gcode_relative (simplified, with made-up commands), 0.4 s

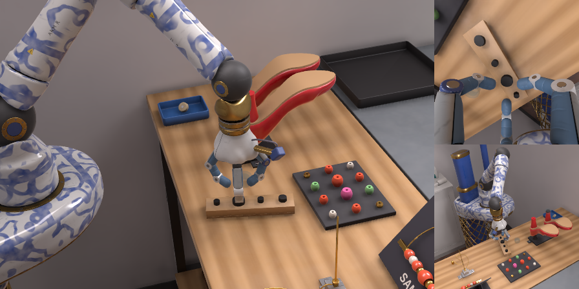R 402 -278 54, 2 2 -100, -99 10 -1, 39, tips 0 -28 133, 24 14 133, -23 13 133. Camera -219 -1166 857, 46 71 -54, 81 -58 -7

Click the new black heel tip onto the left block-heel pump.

G91 G1 X-0.1 Y-1.3 Z-6.9 A0.4 B0.4 C0.0 S39.1
M100 (index) -0.3 0.4 0.3
